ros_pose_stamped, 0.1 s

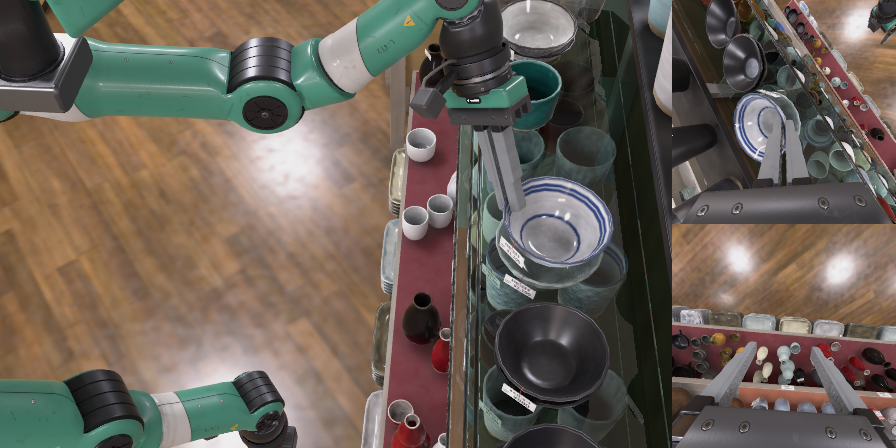R 274 24 982, 0 0 -100, 0 100 0, 80. L 574 172 1490, 31 -40 -87, -77 43 -47, 4. Base. Camera 490 -403 2184, -12 60 -79, 99 12 -6
right_pose: {position: {x: 0.2738, y: 0.0245, z: 0.9820}, orientation: {x: 0.000, y: -1.000, z: 0.000, w: 0.000}}
right_gripper: {position: 0.0800}
left_pose: {position: {x: 0.5745, y: 0.1720, z: 1.4904}, orientation: {x: -0.469, y: 0.844, z: -0.257, w: 0.039}}
left_gripper: {position: 0.0041}
base: {forward: 0.0000, left: 0.0000, turn_left: 0.000}

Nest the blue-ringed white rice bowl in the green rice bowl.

right_pose: {position: {x: 0.2740, y: 0.0246, z: 0.9820}, orientation: {x: 0.000, y: -1.000, z: 0.000, w: 0.000}}
left_pose: {position: {x: 0.5741, y: 0.1706, z: 1.4724}, orientation: {x: -0.465, y: 0.846, z: -0.259, w: 0.041}}
left_gripper: {position: 0.0001}
